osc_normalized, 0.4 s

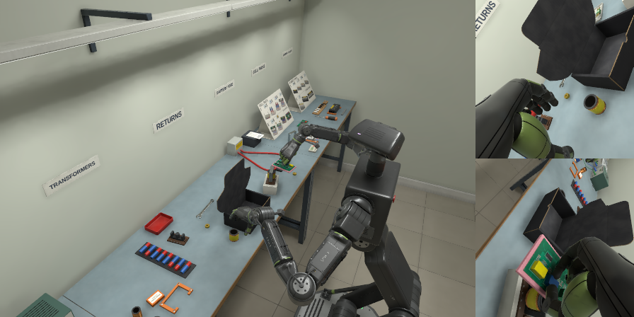R 497 -283 205, 35 -11 -93, 14 99 -7, 4, tips 18 31 108, 19 55 109, 7 45 62, -10 43 56, -22 42 51. L 476 260 192, 30 2 -95, -77 59 -23, 64, tips 15 -7 125, 21 -86 126, 4 -86 125, -12 -87 122, -28 -89 109. Base. Camera -43 1206 1185, 42 -74 -52, -87 -49 -1

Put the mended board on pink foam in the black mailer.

[0.164, 0.640, -0.126, -0.003, -0.001, 0.110, 1.00, -0.010, 0.001, 0.000, 0.000, 0.000, 0.000, 0.000, 0.000, 0.000, 0.000, 0.000, 0.000, 0.000, 0.000, 0.000, 0.003, 0.003, -0.002, 0.000, 0.000, 0.000, -0.33, 0.000, 0.000, 0.000, 0.000, 0.000, 0.000, 0.000, 0.000, 0.000, 0.000, 0.000, 0.000, 0.000, 0.000, 0.000, 0.000, 0.000, 0.000]
